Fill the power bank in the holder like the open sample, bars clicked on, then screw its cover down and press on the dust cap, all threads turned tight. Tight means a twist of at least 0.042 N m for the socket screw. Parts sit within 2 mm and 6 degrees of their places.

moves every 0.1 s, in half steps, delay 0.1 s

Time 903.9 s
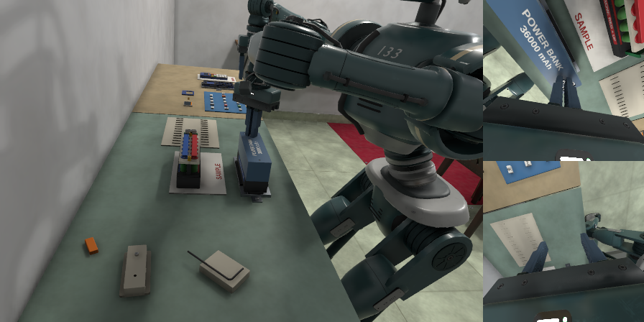C526 R509555518500600500599500512065e564521566 L509576448499600499420500560005e514512375

L498500500500526500500
L498500498500528500500
L498500498500528500500
L498500498500528500500
L498500498500526500500
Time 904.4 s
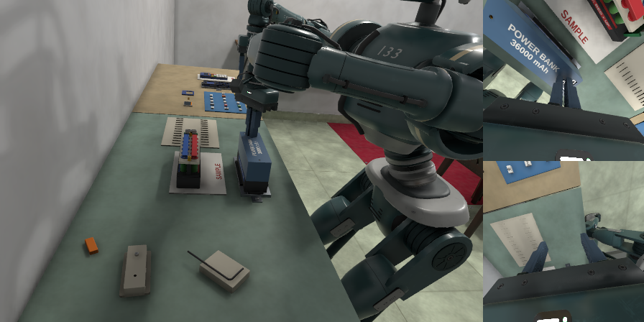C526 R509555518500600500599500512065e564521566 L509576448499600499439500579005e514513375

L498500498500520500500
L498500498500512500500
L498500498500510500500
L498500498500508500500
L498500498500508500500
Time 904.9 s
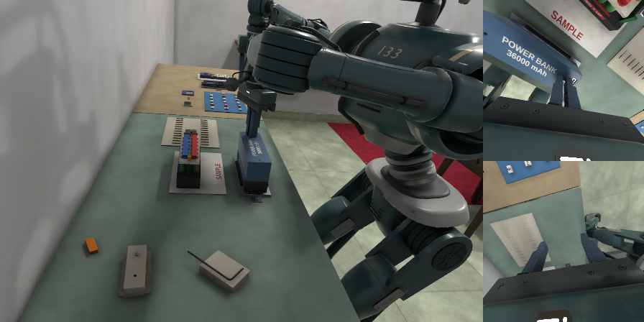C526 R509555518500600500599500512065e564521566 L509576448500600499453501588005e514514375

L498500498500508500500
hold
hold
L498500498500512500500
L498500498500524500500
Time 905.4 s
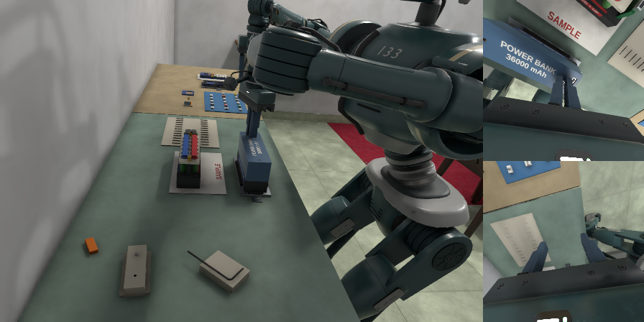C526 R509555518500600500599500512065e564521566 L509576448500600499458500591005e514514375

L498500498500528500500
L498500498500526500500
L498500498500520500500
L498500498500512500500
L498500498500508500500
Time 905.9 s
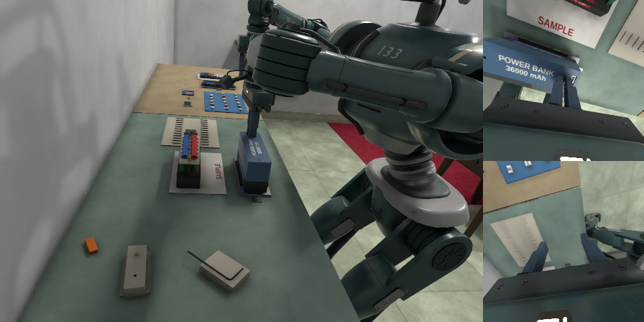C526 R509555518500600500599500512065e564521566 L509576448500600499479501598005e514515375

L498500498500508500500
L498500498498508500500
L498500498498510500500
L498500498500516500500
L498500498500524500500
